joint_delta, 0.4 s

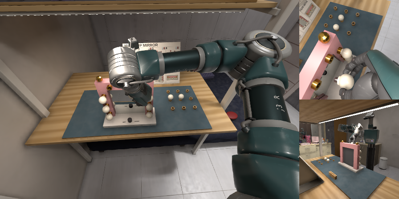R joints 108 38 -94 123 -100 100 17, 495 -70 259, 58 36 -73, -10 -86 -50, 26, tips 15 24 125, 24 65 126, 6 65 125, -10 43 56, -22 41 51. Torso joints 647. Base. Head -17 45. Camera 131 -27 591, 68 -21 -71, -29 -96 0

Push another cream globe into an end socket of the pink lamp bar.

R466359491456409475769485t502515497i499491498m500494498r500500500l500500500 B500500500
